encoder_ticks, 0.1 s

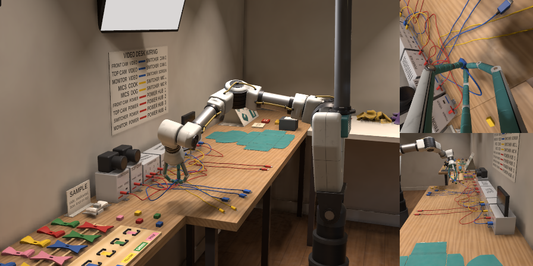R joints 104 2 -111 88 89 -103 -21, 605 -26 92, 15 -56 -82, -19 79 -58, 7, tips 0 -16 200, 7 2 200, -6 2 200. Torso joints 339. Base. Camera -145 1704 717, 35 -91 -22, -93 -36 0
3226,2074,787,3051,3057,873,1805,7,0,-16,200,7,2,200,-6,2,200,339,0,0,2048

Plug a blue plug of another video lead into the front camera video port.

3246,2102,703,3168,2845,985,1601,0,0,-9,198,4,-3,198,-4,-3,199,339,0,0,2048
